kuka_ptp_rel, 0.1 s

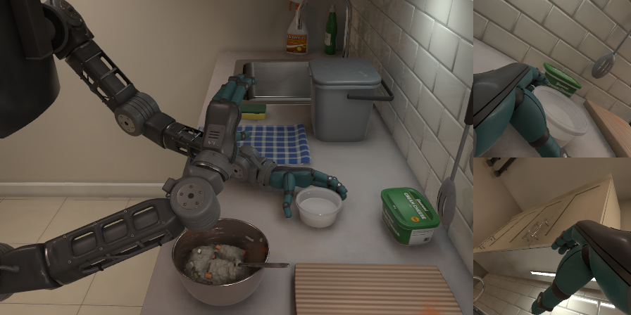R joints 20 39 -16 98 161 -48 -105, 559 -163 295, 45 89 -10, -6 14 99, 91, tips 15 -6 125, 21 100 125, 4 99 125, -12 100 122. L joints 34 -7 -31 51 5 -2 77, 720 -108 32, 40 -86 -32, -92 -35 -20, 96, tips 15 23 117, 21 -117 118, 4 -117 119, -13 -118 114. Torso joints 491. Camera 597 -909 623, -6 86 -50, 100 5 -3

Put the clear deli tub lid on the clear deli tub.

R: PTP_REL {A1 -0.57, A2 -2.08, A3 1.44, A4 -0.27, A5 -0.12, A6 -1.24, A7 0.50}
R: GRIP(90.2)
L: PTP_REL {A1 0.29, A2 -0.44, A3 0.23, A4 -0.69, A5 -0.17, A6 0.23, A7 -0.12}
